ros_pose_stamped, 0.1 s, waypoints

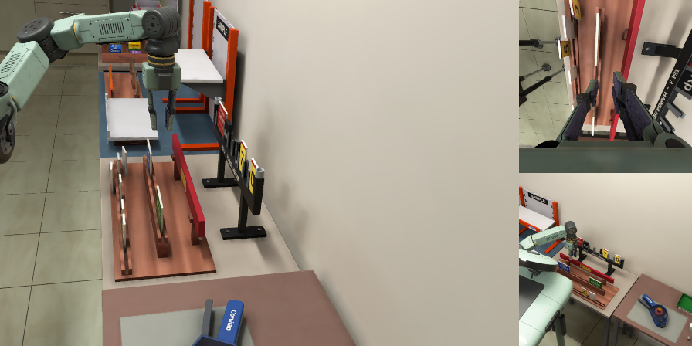R 629 63 1017, 1 -1 -100, 100 -5 1, 24. Base. Camera 318 -1165 1530, 39 80 -45, 91 -39 9
pose: {position: {x: 0.6285, y: 0.0628, z: 1.0170}, orientation: {x: 0.725, y: 0.689, z: 0.000, w: 0.004}}
gripper: {position: 0.0240}
base: {forward: 0.0000, left: 0.0000, turn_left: 0.000}

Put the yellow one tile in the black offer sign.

pose: {position: {x: 0.5928, y: 0.1361, z: 0.9956}, orientation: {x: 0.726, y: 0.688, z: -0.001, w: 0.001}}
base: {forward: 0.0004, left: 0.0003, turn_left: 0.000}
